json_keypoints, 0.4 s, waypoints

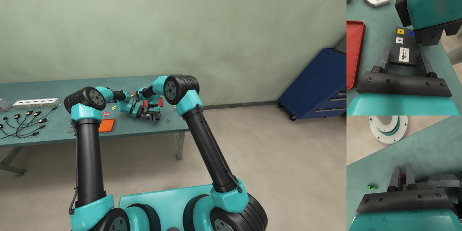R 597 80 38, -49 11 -86, 23 97 0, 11. L 668 128 26, -21 -90 -37, -97 22 0, 59. Camera 48 -9 698, 65 -7 -75, -11 -99 0
{"right": {"points": [656.2, 66.7, 141.7, 593.5, 64.9, 38.2, 600.5, 95.2, 38.1]}, "left": {"points": [693.6, 237.1, 70.6, 629.8, 137.3, 26.3, 707.1, 119.6, 26.0]}}

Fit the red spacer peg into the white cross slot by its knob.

{"right": {"points": [665.7, 64.3, 147.6, 604.6, 63.5, 43.3, 611.0, 91.4, 43.3]}, "left": {"points": [694.0, 236.9, 70.7, 636.8, 135.7, 26.5, 700.1, 121.1, 26.0]}}
